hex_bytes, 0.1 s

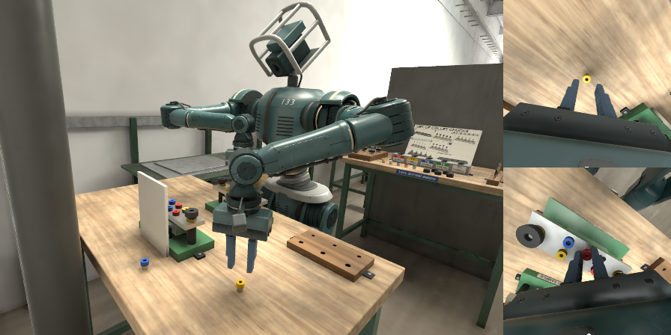R -19 289 889, 1 100 1, 100 -1 -2, 18. L -6 333 497, 0 100 0, -96 0 28, 31. Base. Camera 402, 1 25 97, 100 -5 0

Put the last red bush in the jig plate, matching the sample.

800800837800800800FFF800800800800800800B88800800800
